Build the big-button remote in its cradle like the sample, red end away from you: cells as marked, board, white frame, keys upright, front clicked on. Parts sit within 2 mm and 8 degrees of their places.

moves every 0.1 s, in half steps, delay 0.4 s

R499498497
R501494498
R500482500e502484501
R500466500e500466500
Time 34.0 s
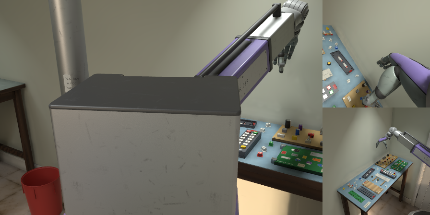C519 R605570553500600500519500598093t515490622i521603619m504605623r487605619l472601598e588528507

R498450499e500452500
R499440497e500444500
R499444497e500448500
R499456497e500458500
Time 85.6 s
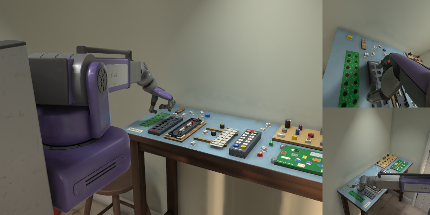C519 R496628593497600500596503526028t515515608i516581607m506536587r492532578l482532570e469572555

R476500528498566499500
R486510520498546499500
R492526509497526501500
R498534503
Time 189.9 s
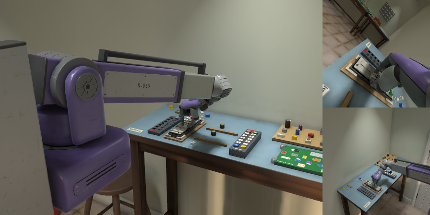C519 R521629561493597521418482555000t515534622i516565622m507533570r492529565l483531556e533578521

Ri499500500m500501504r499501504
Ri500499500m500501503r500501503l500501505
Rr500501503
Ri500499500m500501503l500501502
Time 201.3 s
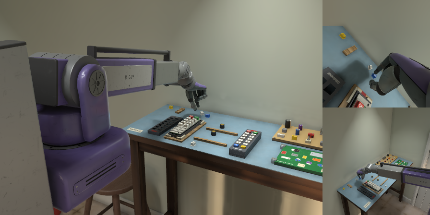C519 R537624604519598500533493594006t515530621i515565622m506537586r491531578l481532571e510571554

R511528516497472501500
R504536505
R500532500
R501520498
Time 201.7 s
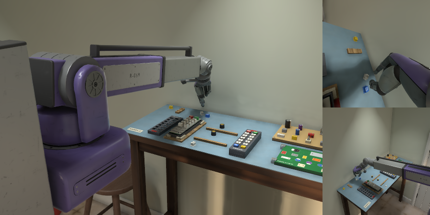C519 R543625613517598502488500599006t515530621i515565622m506537586r491531578l481532571e528571564

hold
hold
hold
hold
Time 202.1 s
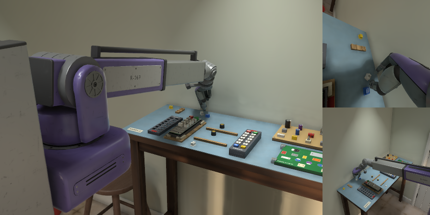C519 R543631614517598502483500599006t515530621i515565622m506537586r491531578l481532571e530575565

hold
R498500499500498500500
R498506499
R496514500500498500500
R496518500500498500500
R496516500
R498510499502498501500t500501500i500502500
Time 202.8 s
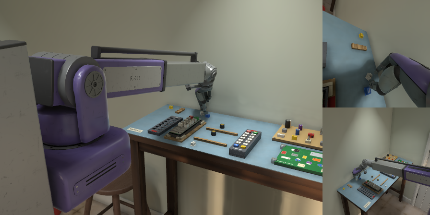C519 R543632614517599503483500598006t515530621i515565622m506537586r491531578l481532571e530577565

R498504499t500504500i500499500
Ri500499500
Rt500504500i500499500
Rt500503501i500498500
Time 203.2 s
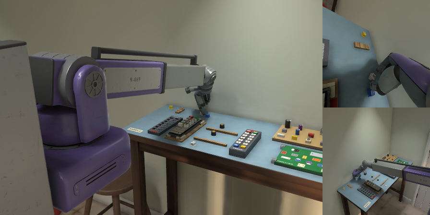C519 R543636615517599503481500598006t515530622i515565622m506537586r491531578l481532571e530580565

Rt500503501
Rt499503500
Rt500502499
Rt501506497i501494499m500499498r500500498l501500499
Rt502510496i502489498m500498496r501499496l502499496
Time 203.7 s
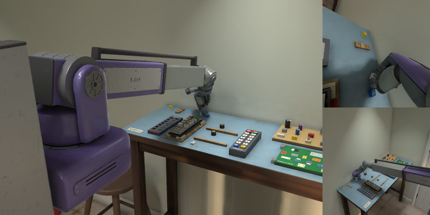C519 R542636615517599503481500598001t515534622i515565623m506537586r491531578l481532571e530580565

R499494497t502511496i502488498m500498496
R499488497t501512496i502488497m500498496r500499496l502500496
R499472495500504500500m500498496r500499496l502500496
R497452489498510499500m500499496r500499496l502500496
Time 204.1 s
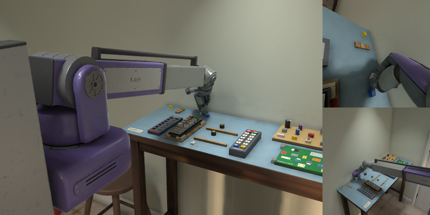C519 R542636615517599503481500598000t515536622i516564622m506536586r491531578l482532570e530580565

R489442475497526501500m501499496r500499496l501499496
R482448459496548502500m501499496r500499496l500499496
R474462445497566505500m500499496r500499496
R470478436497578505500m500499496r500499496l500500497
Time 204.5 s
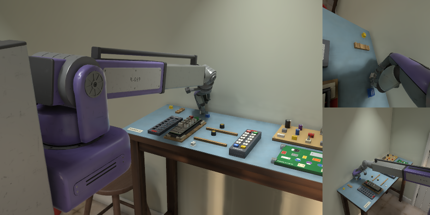C519 R542633614517599503483500598000t515537622i516563622m506534580r492530573l483531564e529576564

R469492431497584505500t502512496m500499496r500499496
R470498429496584507500
R468500428496584507500m500500497r500500497l500501499
R469500426498586508500
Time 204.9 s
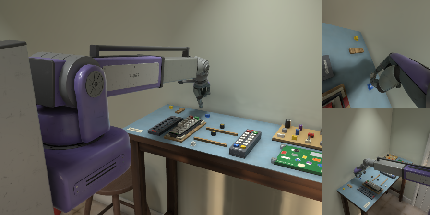C519 R538624606514599495516502599000t515537622i516563622m507533575r492529569l483530560e516569557

R469498426499586506500
R472498425500586507500m500500498r500501498
R470498424500586507500
R470500424500586507500
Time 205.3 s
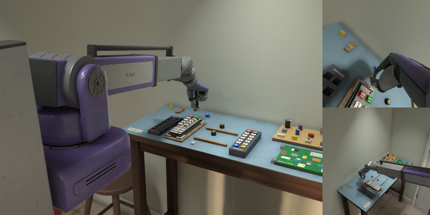C519 R532624592504599488567506574000t516537622i516563622m507532572r492528566l483531557e502568552

R468500425503584506500
R468500425503586506500
R469498426504582505500
R471498432504576505500
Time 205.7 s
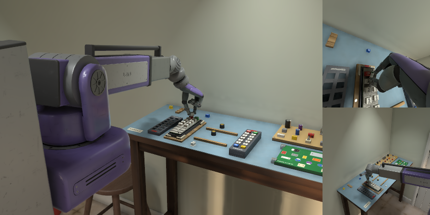C519 R526624578492599491596510525000t516537622i516563622m507532570r492529564l483531557e494567548

R476500442502564504500
R484500460501544503500
R490502478499524502500
R496504491499510502500
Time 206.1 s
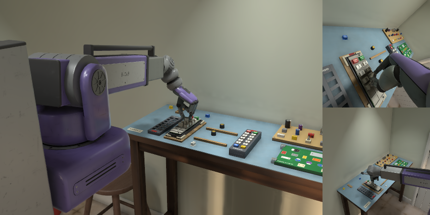C519 R520624566487599500596513477000t516537622i516563622m507532569r492529564l483531557e490566545

R499506497
hold
hold
hold
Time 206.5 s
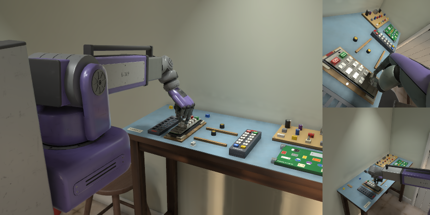C519 R516624558487599507584515447000t516537622i516563622m507532569r492529564l483531557e489566543

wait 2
R501500498
R501504498497500501500
R501512498494502499500
R501516498492502498500
R501514498492500498500
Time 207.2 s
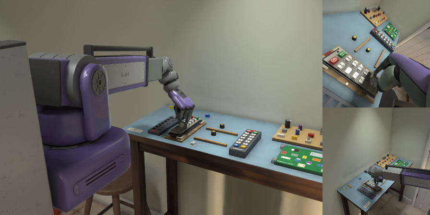C519 R516625558486599507583515446000t516537622i516563622m507532569r492529564l483531557e489566543

hold
R500502496
R501500494t502509497i500491498
R501500494t501503499i500497499
